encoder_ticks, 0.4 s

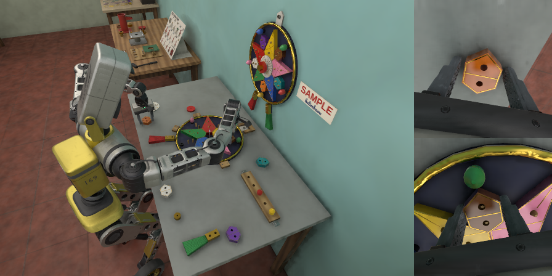R joints 86 20 -82 52 -97 93 88, 591 -175 30, 0 0 -100, -84 -54 0, 47. L joints 116 66 -123 126 93 -76 -52, 350 266 17, 0 0 -100, -95 30 0, 61. Torso joints 290. Base. Camera -96 -746 900, 48 53 -70, 74 -67 0
3025,2278,1120,2637,941,3109,3050,47,3365,2801,645,3477,3103,1181,1460,61,290,0,0,2048

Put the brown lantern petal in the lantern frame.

3015,2278,1116,2637,936,3098,3050,37,3359,2801,643,3476,3098,1185,1461,61,290,0,0,2048
